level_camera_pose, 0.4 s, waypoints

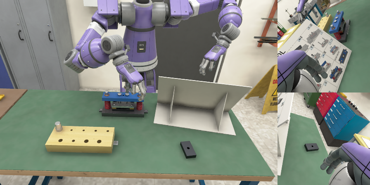R -6 438 657, 0 100 0, 75 0 -66, 65, tips 15 7 124, 24 86 126, 7 86 126, -10 40 66. L 380 438 900, 0 100 0, 78 0 63, 59, tips 15 -10 125, 24 -83 126, 6 -84 125, -10 -40 66. Base. Camera 632, 2 55 84, 100 -3 0
R498609414500600500575500434065t500500500i500500500m500500500r500500500 L595609475500600500578500563059t500500500i500500500m500500500r500500500 B500500500

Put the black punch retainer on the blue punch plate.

R499610414501600500575499434065 L596610475500600500577500563058 B587548499
